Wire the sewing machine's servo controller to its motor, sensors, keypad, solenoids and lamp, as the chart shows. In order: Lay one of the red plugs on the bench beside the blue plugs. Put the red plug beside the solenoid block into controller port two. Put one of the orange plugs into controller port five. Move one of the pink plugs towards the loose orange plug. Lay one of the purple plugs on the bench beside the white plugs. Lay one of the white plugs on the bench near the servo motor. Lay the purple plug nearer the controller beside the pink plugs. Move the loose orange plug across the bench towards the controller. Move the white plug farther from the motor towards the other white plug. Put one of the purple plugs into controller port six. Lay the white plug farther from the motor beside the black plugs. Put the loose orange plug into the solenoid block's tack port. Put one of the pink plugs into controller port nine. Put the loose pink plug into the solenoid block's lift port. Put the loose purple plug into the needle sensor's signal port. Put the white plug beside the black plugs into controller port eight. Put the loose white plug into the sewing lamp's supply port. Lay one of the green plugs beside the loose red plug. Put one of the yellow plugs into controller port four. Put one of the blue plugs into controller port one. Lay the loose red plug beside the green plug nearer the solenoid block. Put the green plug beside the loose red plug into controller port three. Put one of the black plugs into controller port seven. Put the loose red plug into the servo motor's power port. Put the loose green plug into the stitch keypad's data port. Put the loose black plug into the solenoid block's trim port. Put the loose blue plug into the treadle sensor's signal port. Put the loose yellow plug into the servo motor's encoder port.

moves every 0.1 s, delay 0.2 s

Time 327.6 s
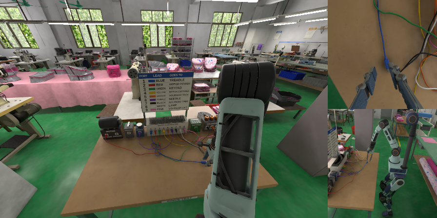C532 R569664355500599514500486599034e540521309 E494532

R495495504492501481500e432520511
R496496503494501485500e446520507
R498498501497501492500e473511503
hold
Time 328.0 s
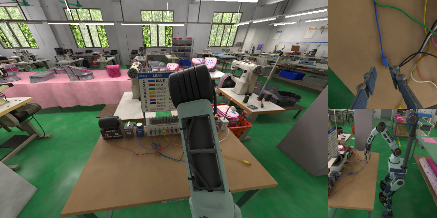C532 R566661358527596503500497600034e513525313 E494532

hold
hold
R505508502499501508494
R509516506500502516500
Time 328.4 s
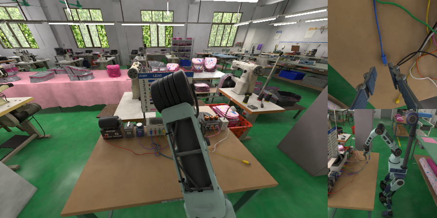C532 R566661358534594500501500600034e506528314 E494532

R511519507501502516500
R506518504501501511500
R501517502
R501516500500500502472
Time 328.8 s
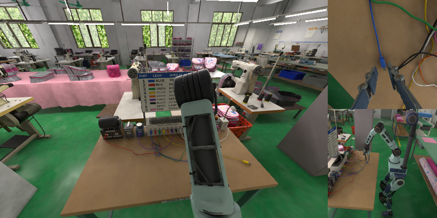C532 R569667360517599499503500600028e525529320 E494532

R500510500
hold
hold
R500500500
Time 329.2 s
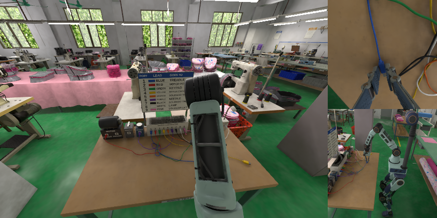C532 R569672360514599499503501600014e528531323 E494532

hold
hold
hold
R496487499500498500500
R488475497500494500500
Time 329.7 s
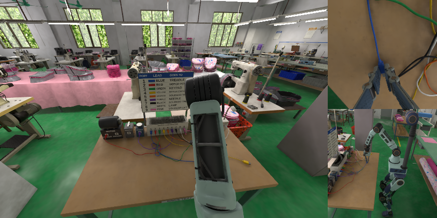C532 R569672360514599499503500600013e528531322 E494532

R469474492500483500500
R452481488500472500500
R443485485499467500500
R442486485499467500500
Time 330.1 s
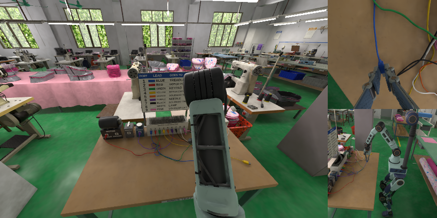C532 R563664359514599502491500600013e524525315 E494532

R440486486499466500500
R441488486498467500500
R440491487497466499500
R440493490497464498500
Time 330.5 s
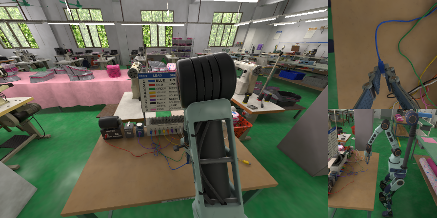C532 R535657352512599509438501579013e516515297 E494532

R439496492497463496500
R438498493497463494500
R439500493497463493500
R439501494499463493500
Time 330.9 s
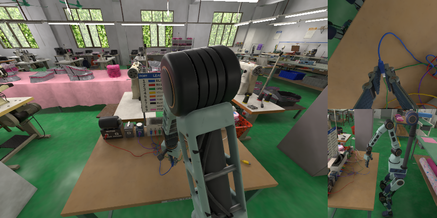C532 R512655348512599511409506541013e511514291 E494532

R439501495500462493500
R440501495501463493500
R443504496502466492500
R446508498504470491500
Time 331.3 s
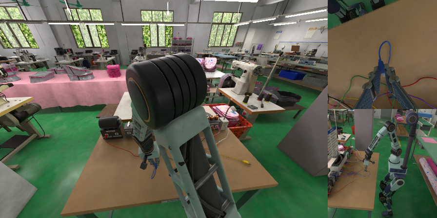C532 R485655345516597517403519486013e500516289 E494532

R452511500506475491500
R459513502507479491500
R463514504508482491500
R463516505509484491500
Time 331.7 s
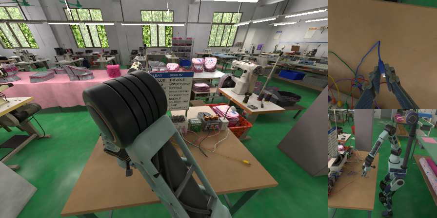C532 R460658344520593531425535444013e481525285 E494532

R463517504511484491500
R465517504511484492500
R468517504511486493500
R474516504509489495500
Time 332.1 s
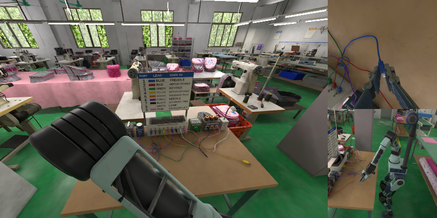C532 R444665346522584549447553434013e465537277 E494532

R486514503505493497500
R496512501502497499500
R500507501
R500503500
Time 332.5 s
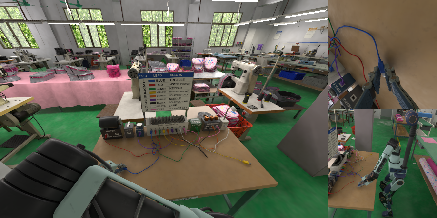C532 R434672348521577560460563433013e457547272 E494532

hold
hold
R500501501499500501510
R500500501499500501504
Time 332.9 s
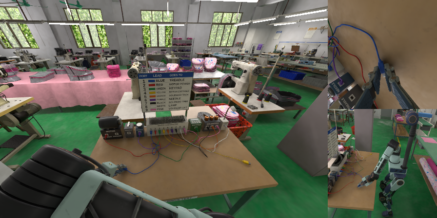C532 R434672348521576561460564434013e456547272 E494532

hold
R500501500
R499500498
R498500496498500501500
